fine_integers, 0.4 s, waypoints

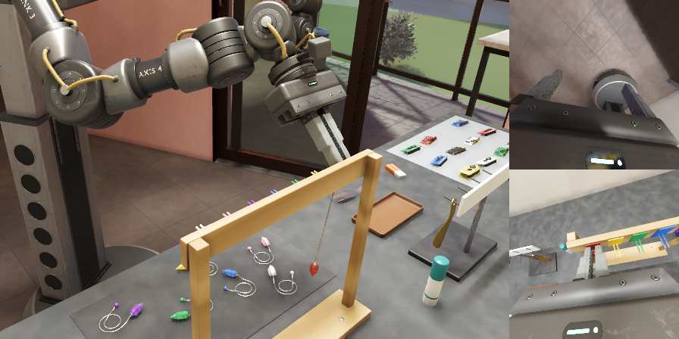R 715 -416 296, 60 -38 -70, -54 -84 0, 6. L 508 377 80, 0 0 -100, 0 -100 0, 110. Base. Camera 746 -1027 609, -21 84 -49, 96 26 4
71542,-41585,29571,26030,-7541,10966,638,50767,37749,8045,31415,2,-10,11000,0,0,0

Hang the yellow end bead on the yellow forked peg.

71561,-41573,29572,26029,-7540,10967,2138,50762,37752,8046,31415,2,-6,11000,-2,0,1
